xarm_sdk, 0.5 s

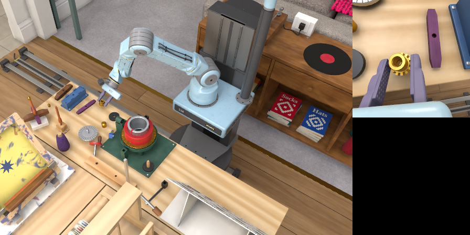R 430 -380 47, 79 -13 -59, 3 -97 25, 31. Base. Camera 1236 607 1423, -53 -35 -77, -58 81 4
arm.set_servo_cartesian([429.8, -379.6, 46.7, 157.2, -50.0, 19.3])
arm.set_gripper_position(365)
base.move(0.0, 0.0, 0.0)

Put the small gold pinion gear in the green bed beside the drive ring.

arm.set_servo_cartesian([443.2, -371.5, 53.1, 137.7, -27.3, 59.6])
arm.set_gripper_position(0)
base.move(0.0, -0.1, 0.0)
